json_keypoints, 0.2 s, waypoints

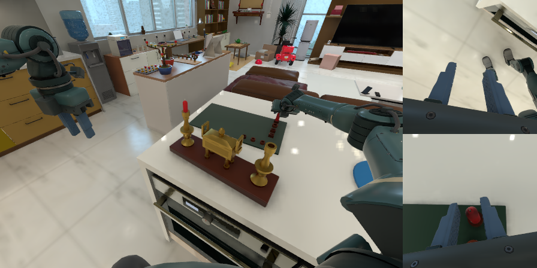R 619 -671 71, 58 -46 -67, -63 -78 0, 29. L 549 140 224, 0 0 -100, -57 -82 0, 38. Base. Head -22 38. Camera 109 -32 485, 73 -29 -62, -37 -93 0
{"right": {"points": [549.9, -615.5, 152.1, 634.6, -651.6, 71.2, 603.6, -690.2, 71.1]}, "left": {"points": [549.4, 139.7, 344.2, 532.3, 116.2, 224.1, 565.8, 163.9, 224.2]}, "base": [0.0, 0.0, 0.000], "head": [-0.383, 0.664]}

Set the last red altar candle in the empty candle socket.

{"right": {"points": [549.6, -614.8, 131.4, 634.7, -651.6, 51.2, 603.7, -690.2, 51.4]}, "base": [0.1, 0.1, 0.000]}
